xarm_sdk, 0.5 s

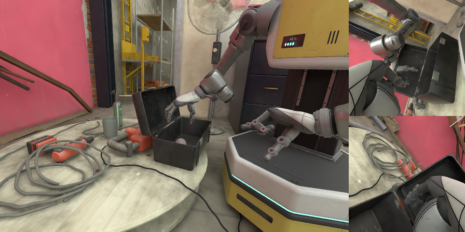R 373 -341 357, -2 -25 -97, 84 -53 12, 85, tips 10 0 134, 25 101 136, 7 102 135, -11 102 131. L 349 2 391, 40 -53 -75, 30 85 -44, 73, tips 9 10 133, 16 -111 135, 6 -47 81, -11 -43 71. Camera 808 226 579, -56 -79 -27, -82 57 4
right.set_servo_cartesian([373.0, -341.3, 357.1, 173.0, 13.0, 56.4])
right.set_gripper_position(698)
right.move_thumb(10.3, 0.0, 133.8)
right.move_index(25.0, 101.0, 135.7)
right.move_middle(6.6, 101.7, 135.4)
right.move_ring(-11.4, 102.1, 131.1)
left.set_servo_cartesian([349.3, 2.3, 391.3, -149.4, 29.6, 176.8])
left.set_gripper_position(596)
left.move_thumb(8.8, 9.9, 133.0)
left.move_index(16.1, -111.2, 134.6)
left.move_middle(6.5, -47.0, 80.7)
left.move_ring(-11.0, -43.3, 71.2)

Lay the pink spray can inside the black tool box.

right.set_servo_cartesian([401.1, -322.6, 384.4, 173.0, 13.2, 56.4])
right.move_thumb(10.2, 0.0, 133.3)
right.move_index(25.0, 101.2, 135.7)
right.move_middle(6.6, 102.1, 135.4)
right.move_ring(-11.3, 102.0, 130.8)
left.set_servo_cartesian([349.2, 2.3, 391.4, -149.4, 29.6, 176.8])
left.set_gripper_position(598)
left.move_thumb(9.0, 10.1, 133.4)
left.move_index(16.0, -112.5, 134.4)
left.move_middle(6.5, -47.0, 80.6)
